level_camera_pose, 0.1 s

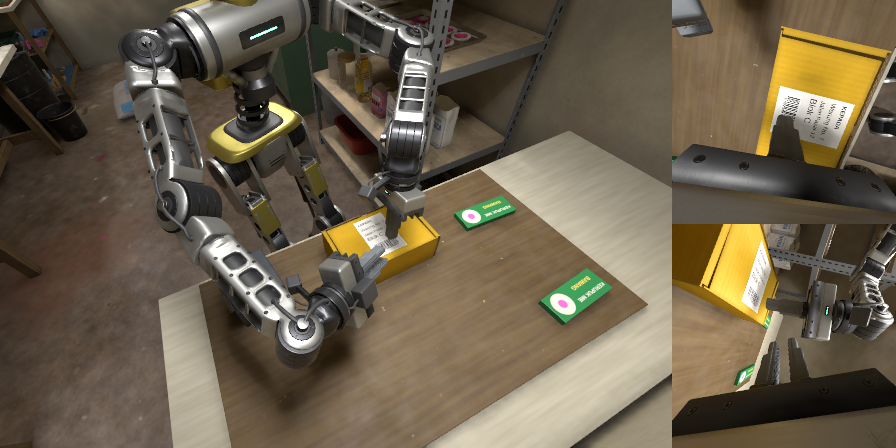R 43 469 310, 59 25 77, -22 -87 45, 13. L 83 530 414, -7 98 -21, -45 15 88, 0. Base. Camera 662, -5 77 64, 100 7 0
R511617328559525577478413545013 L521632353493598479455515588000 B500500500

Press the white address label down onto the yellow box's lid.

R511617328559525577478413545053 L525626358493598479455515588040
